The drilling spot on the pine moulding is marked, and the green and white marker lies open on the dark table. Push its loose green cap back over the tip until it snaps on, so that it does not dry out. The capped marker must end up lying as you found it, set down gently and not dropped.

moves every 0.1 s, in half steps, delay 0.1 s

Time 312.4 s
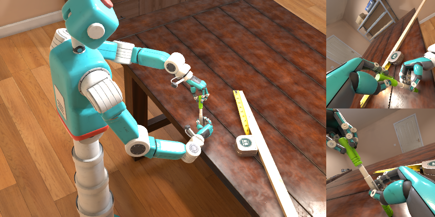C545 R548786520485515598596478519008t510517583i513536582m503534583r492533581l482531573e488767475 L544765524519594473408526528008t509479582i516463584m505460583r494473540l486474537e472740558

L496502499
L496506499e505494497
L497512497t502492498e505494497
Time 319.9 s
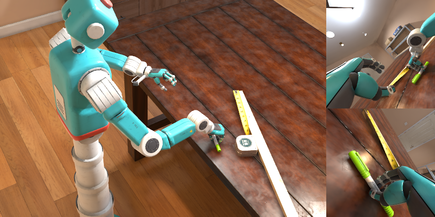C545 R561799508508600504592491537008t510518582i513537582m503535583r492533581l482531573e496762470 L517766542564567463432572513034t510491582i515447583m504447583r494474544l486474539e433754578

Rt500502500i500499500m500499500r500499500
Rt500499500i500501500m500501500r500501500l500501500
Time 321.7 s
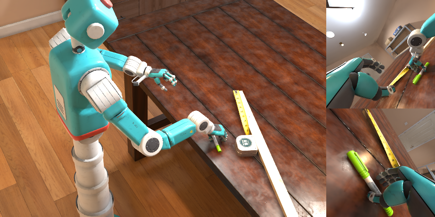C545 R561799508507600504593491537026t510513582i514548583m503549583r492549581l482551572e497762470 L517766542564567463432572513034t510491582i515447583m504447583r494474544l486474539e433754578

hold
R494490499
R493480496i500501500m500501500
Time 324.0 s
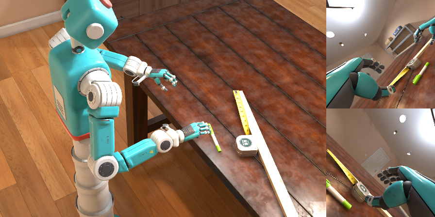C545 R544773492565567536565427521039t510506582i514555583m503556583r492556581l482557572e463766449 L517766542564567463432572513034t510491582i515447583m504447583r494474544l486474539e434754578

hold
hold
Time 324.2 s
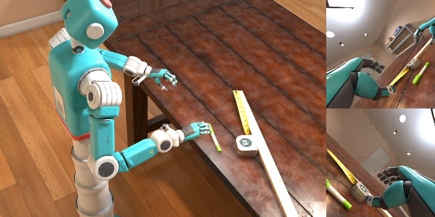C545 R544773492565567536565427521039t510506582i514555583m503556583r492556581l482557572e463766449 L517766542564567463432572513034t510491582i515447583m504447583r494474544l486474539e434754578

hold
R498500500
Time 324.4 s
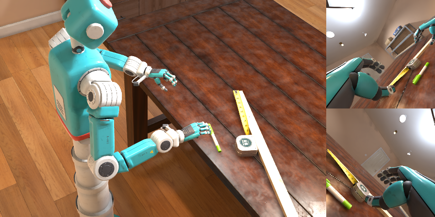C545 R544773492565567536565427521039t510506582i514555583m503556583r492556581l482557572e463766450 L517766542564567463432572513034t510491582i515447583m504447583r494474544l486474539e434754578

done
